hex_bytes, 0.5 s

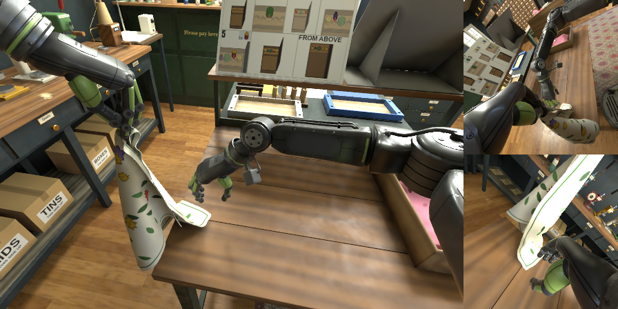R -42 451 358, 0 100 1, -100 0 1, 46, tips 15 16 124, 21 77 126, 4 78 125, -13 78 121, -27 80 109. L -171 193 286, 0 100 1, -90 1 -44, 0, tips 13 -54 120, 21 -48 124, 1 -54 128, -13 -47 122, -28 -49 109. Base. Head 0 40. Camera 536, 1 65 76, 100 -2 0

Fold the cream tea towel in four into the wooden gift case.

80BA179FB81581672F85B8008008008008008008008008008008008008008008008028047FF800800800FFF800800800800800800800800800800800800800800800800800800800800
